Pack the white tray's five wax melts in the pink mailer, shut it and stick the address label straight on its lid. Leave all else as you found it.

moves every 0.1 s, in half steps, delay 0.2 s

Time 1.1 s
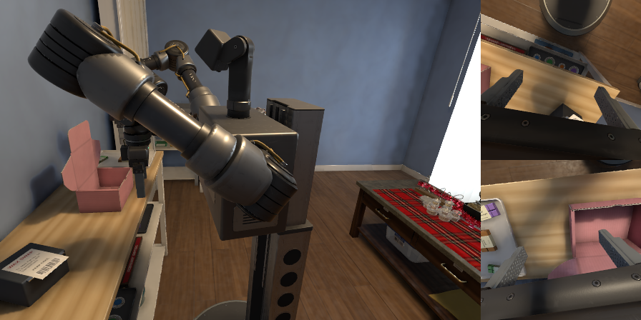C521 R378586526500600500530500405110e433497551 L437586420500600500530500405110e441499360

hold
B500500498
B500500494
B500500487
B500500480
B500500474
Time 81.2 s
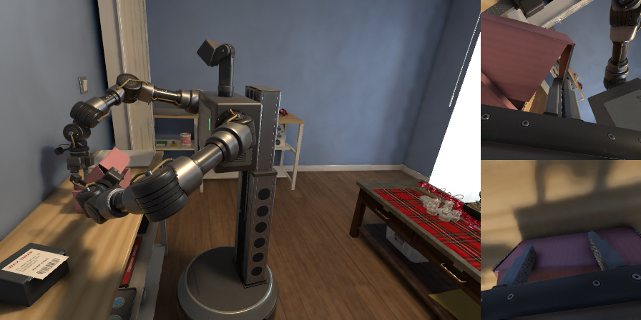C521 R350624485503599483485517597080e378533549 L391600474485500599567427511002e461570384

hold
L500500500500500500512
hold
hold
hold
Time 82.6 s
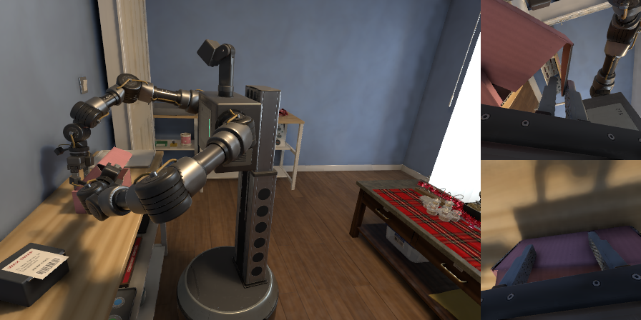C521 R350624485503599483485517597080e378533549 L393594473484499599536407505014e465570382

L497450453507498439500
L497448457499494466500
L499444478482486511500
L501440498469482542500
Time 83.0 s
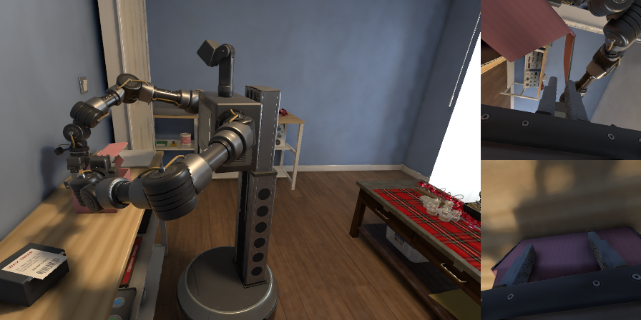C521 R350624485503599483485517597080e378533549 L392584465482502598497400501014e470564379

L502440507462482553500
L501450515457484553500
L496468526456488551500e509442499
L491486541455490548500e487448508
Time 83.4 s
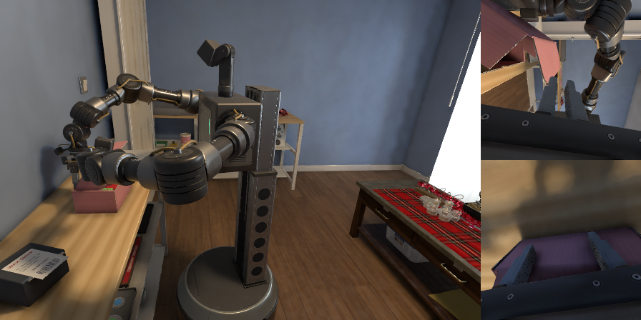C521 R350624485503599483485517597080e378533549 L392574466469516594523406524014e475555376

L487500553453492548500e469448517
L489510553458494539500e462462519
L494518544468496527500
L502528532480498515500
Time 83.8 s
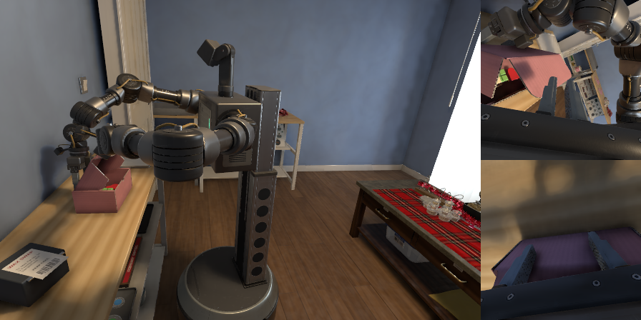C521 R350624485503599483485517597080e378533549 L390571475454532583550432554014e474543378

L508540520
L513548513
L515550507
L515550505
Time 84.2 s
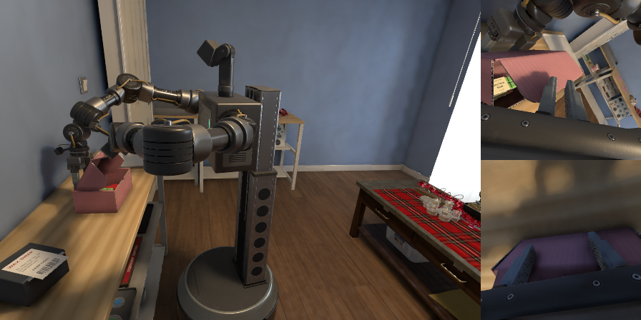C521 R350624485503599483485517597080e378533549 L391578481450537578555444562014e468542380

L509550503
L503552503
L496552501e491530503
L487552500e485528506
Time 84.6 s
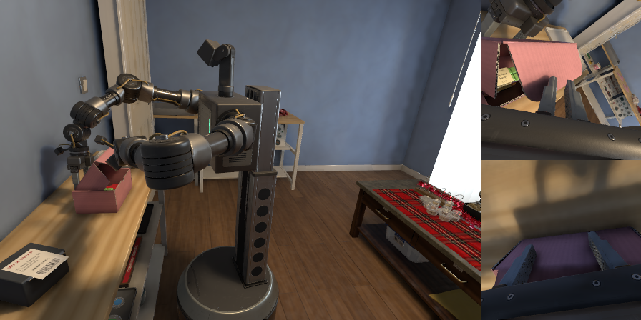C521 R351624485503599483485517597080e378533549 L393590481450537578555444562014e467551379

L482550498e483526507
L482544496
L486540498500500500500
L492534497
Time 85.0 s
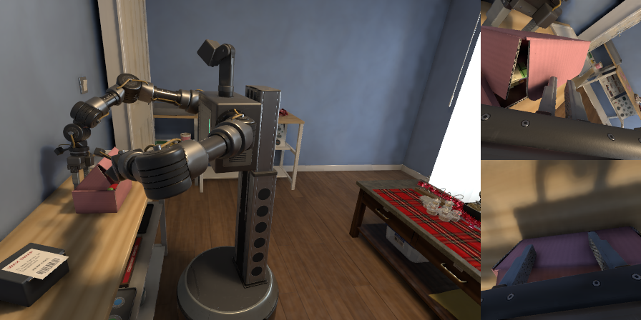C521 R351624485502599483485517597080e378533549 L391599481450537578555444562013e465555380

L500534500
L504532501
L506532500
L506524500
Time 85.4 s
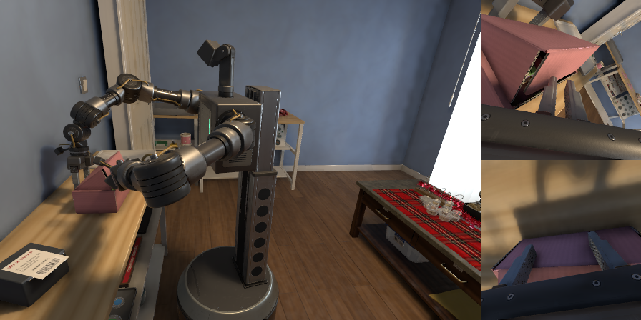C521 R350624485502599483485517597080e378533549 L390606481450537579555444561013e464560381

L502514501
hold
hold
L498500499
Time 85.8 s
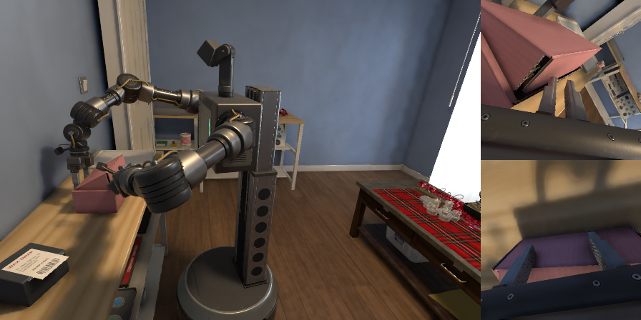C521 R350624485502599483485517597080e378533549 L391610481450537578555444562013e464563381

R497484501 L506498500500500500517
R493458502500502500500 L518494502
R507428504502504501500 L529492495501498498500
R537408510508504501500 L536490480503496497500
R569404514516502501500 L543490453511492493500e567494476
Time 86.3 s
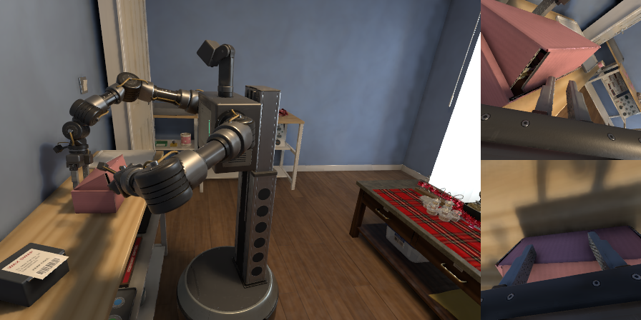C521 R350621485503599483485517598080e379531550 L393610481450537578555444561026e465563381

R594412516520500502500 L549492423518488489500e601498468
R598440516520500502500 L543496396523484487500e618496469
R584474515516500501500 L528504383523484487500
R561510512511500499500 L510510379526484485500
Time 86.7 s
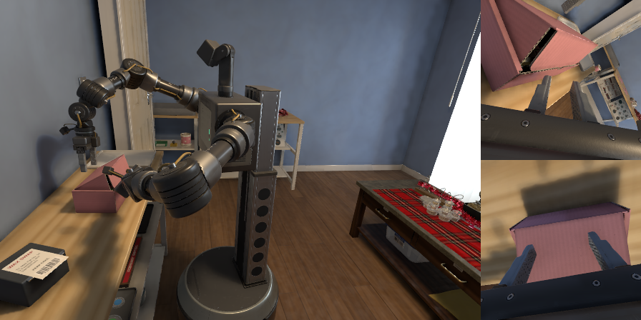C521 R362602488501600492487508599080e384516550 L401608472447534578549437560030e479562376

R539538509 L498514377526486485500
R527554507 L493516375526486485500
R520556502 L495516376526486485500
R514554502 L495518376526486485500
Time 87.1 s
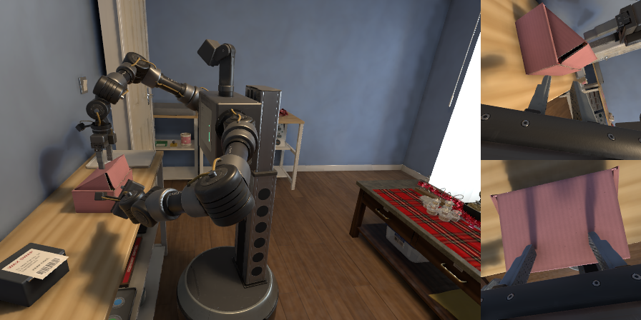C521 R376603490500600500487500599080e386514549 L404610444441524577534421551030e502563372

R508544501 L495518376525488487500
R506538502e497518491 L495518374528488486500
R504532501 L495516376528488486500
R502522501 L495516376528488486500
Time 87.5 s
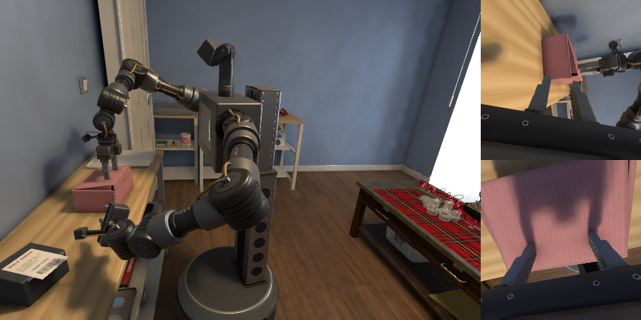C521 R379612490500600500487500599080e384519548 L404613421436517575522411539030e506565372

R500510500 L492514377527488488500
L492514377529490489500
L492516377529490489500
L493518388527492488500
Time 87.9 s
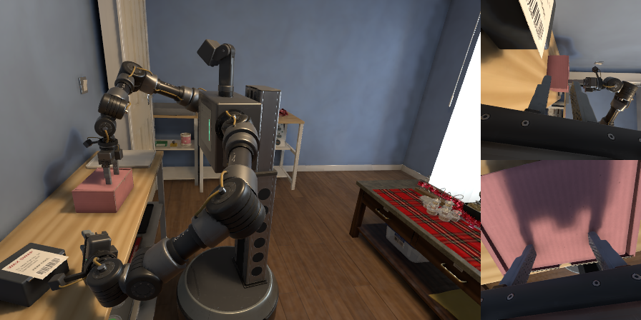C521 R379616490500600500487500599080e383521547 L403616394432509572510403522030e504572373

L493516405522492490500
L495510437516494495500
L495504471
hold
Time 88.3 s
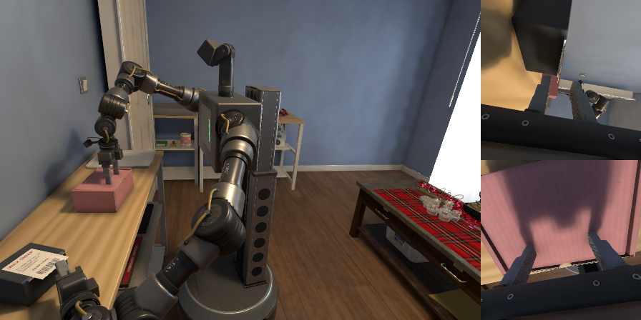C521 R379616490500600500487500599080e383521547 L403620369428501569501400503030e492591380

hold
hold
hold
hold
